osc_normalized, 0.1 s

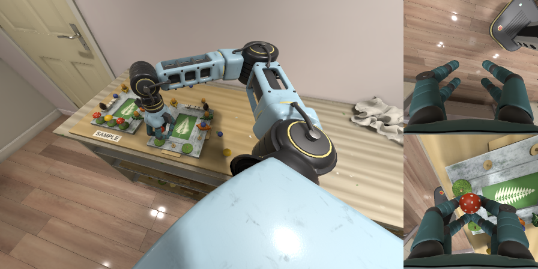R 418 -183 933, 0 -1 -100, 20 -98 1, 12, tips 18 -15 130, 19 13 130, -19 7 128, -19 -6 128. L 311 401 970, 0 0 -100, -78 -63 0, 39, tips 19 27 131, 19 -28 131, -19 -28 131, -19 28 131. Base. Head -47 53. Camera 103 -53 1341, 41 -44 -80, -73 -68 0

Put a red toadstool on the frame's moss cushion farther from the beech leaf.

[0.000, 0.014, -0.006, 0.000, 0.000, 0.000, 1.00, 0.000, 0.000, 0.000, 0.000, 0.000, 0.000, 0.000, 0.000, 0.000, 0.000, 0.000, 0.000, 0.000, 0.000, 0.000, 0.000, 0.000, 0.000, 0.29, 0.000, 0.000, 0.000, 0.000, 0.000, 0.000, 0.000, 0.000, 0.000, 0.000, 0.000, 0.000, 0.000, 0.000, 0.000, 0.000, 0.000]
